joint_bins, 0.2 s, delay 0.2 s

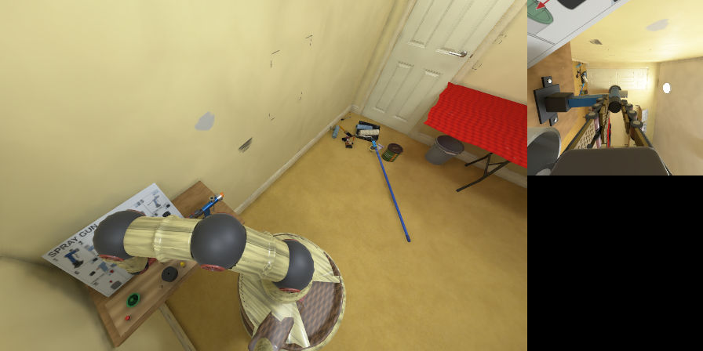R joints -33 48 38 75 -55 101 72, 494 34 150, -7 -100 0, 4 -1 100, 23. Torso joints 276. Base. Camera 25 138 958, 37 -47 -80, -78 -62 1

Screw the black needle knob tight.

128 124 137 120 129 130 211 26 128 128 128 128
